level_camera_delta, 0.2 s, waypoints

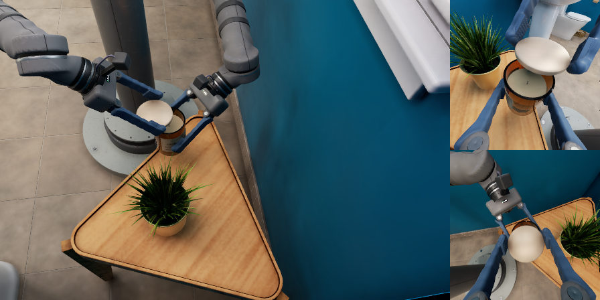R -103 607 447, 69 72 11, 16 0 -99, 80. L -78 699 450, -69 55 -48, -57 0 82, 79. Camera 1317, 8 86 50, 100 -9 0

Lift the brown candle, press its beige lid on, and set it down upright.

R505500500500500500490 L500499500500500500490
